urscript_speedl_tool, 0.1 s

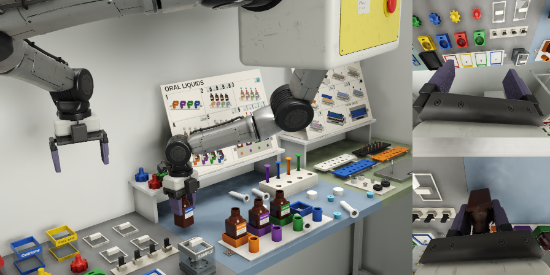R -96 560 1221, 0 100 0, 66 0 75, 42. L -299 327 985, 0 100 0, 93 0 37, 94. Base. Camera 1486, -1 28 96, 100 5 0

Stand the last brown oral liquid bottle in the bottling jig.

speedl(in_tool([-0.003, 0.009, -0.232, 0.00, 0.03, 0.00]), a=5) # right
rq_move(168) # right
speedl(in_tool([0.000, 0.000, 0.000, 0.00, 0.00, 0.00]), a=5) # left
rq_move(0) # left
set_base([0.000, 0.000, 0.00])
